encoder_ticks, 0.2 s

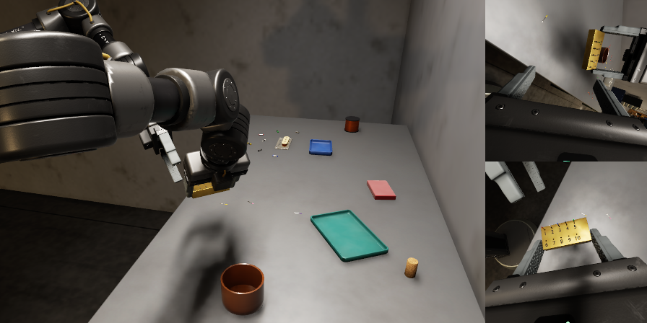R joints 114 48 -124 97 -37 33 -114, 572 -250 103, 8 61 -79, 100 -9 3, 80. L joints 110 6 -125 97 -5 4 2, 535 -132 100, 11 -76 -64, -18 -65 74, 100. Torso joints 654. Camera 333 -880 472, 40 81 -42, 89 -45 -1
3350,2596,640,3148,1625,2427,748,80,3301,2116,620,3154,1987,2099,2065,100,654

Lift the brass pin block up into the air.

3363,2614,619,3154,1611,2455,696,70,3268,2094,616,3147,2049,2048,1843,100,655
